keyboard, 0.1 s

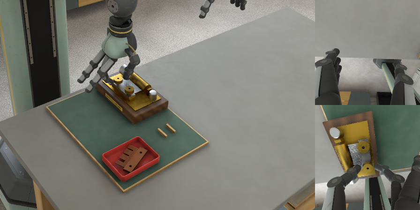R -45 749 979, -1 100 0, -83 0 -56, 31, tips 0 -25 145, 23 103 129, 0 23 146, -23 103 129. L 254 652 1241, 0 100 0, -80 0 -60, 126, tips 0 76 145, 23 -74 147, 0 -74 147, -23 -74 147. Base. Camera 830, 6 65 76, 100 -8 0

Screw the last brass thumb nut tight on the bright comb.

R> w1 q13
